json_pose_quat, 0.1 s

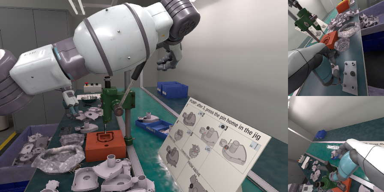R 944 -224 1202, -45 79 -42, 88 31 -36, 72, tips 22 12 153, 30 104 155, 6 105 155. L 594 215 839, 0 -1 -100, -50 86 0, 14, tips 24 -32 134, 26 -77 136, 9 -54 93. Base. Camera 724 -904 1231, 26 94 -23, 96 -27 1
{"right": {"position": [0.944, -0.224, 1.202], "rotation": [0.510, -0.560, -0.630, -0.172], "gripper": 0.072, "thumb": [0.022, 0.012, 0.153], "index": [0.030, 0.104, 0.155], "middle": [0.006, 0.105, 0.155]}, "left": {"position": [0.594, 0.215, 0.839], "rotation": [0.001, 0.261, -0.965, 0.003], "gripper": 0.014, "thumb": [0.024, -0.032, 0.134], "index": [0.026, -0.077, 0.136], "middle": [0.009, -0.054, 0.093]}, "base": [0.000, 0.000, 0.000]}

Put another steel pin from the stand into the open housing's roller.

{"right": {"gripper": 0.073}, "left": {"position": [0.587, 0.217, 0.832], "rotation": [0.002, 0.261, -0.965, 0.002], "gripper": 0.008, "thumb": [0.024, -0.037, 0.134]}}
